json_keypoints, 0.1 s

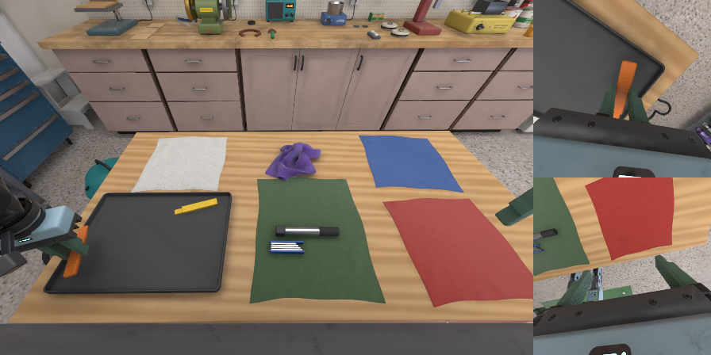R 323 -410 1098, 0 -1 -100, 0 -100 1, 110. L 343 415 919, 0 -1 -100, -31 95 -1, 21. Base. Head 0 49. Camera 169 0 1357, 66 0 -75, 0 -100 0
{"right": {"points": [322.3, -409.2, 1218.2, 322.5, -345.1, 1097.7, 322.6, -475.1, 1098.6]}, "left": {"points": [342.9, 415.7, 1039.2, 336.4, 434.3, 919.1, 349.2, 395.4, 919.3]}, "base": [0.0, 0.0, 0.000], "head": [-0.001, 0.849]}

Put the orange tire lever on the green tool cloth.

{"right": {"points": [322.3, -409.2, 1218.2, 322.5, -345.0, 1097.7, 322.6, -475.0, 1098.6]}, "left": {"points": [343.5, 408.8, 1050.5, 340.2, 417.5, 930.5, 346.6, 398.2, 930.6]}, "base": [0.0, -0.1, 0.000]}
